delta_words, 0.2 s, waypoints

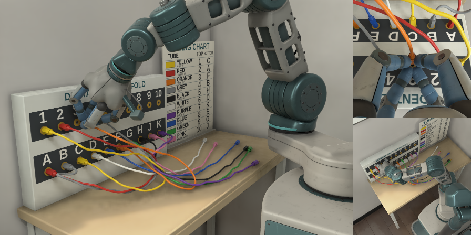R -215 190 824, -57 71 42, -82 -50 -27, 6, tips 0 -15 156, 17 0 157, 0 10 154, -9 0 153. Camera 1212, 0 23 97, 100 1 0

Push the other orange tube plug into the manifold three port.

R left 7 up 1 away 6 tipaway 0 close 6t500510495i483500491m500493496r507500496
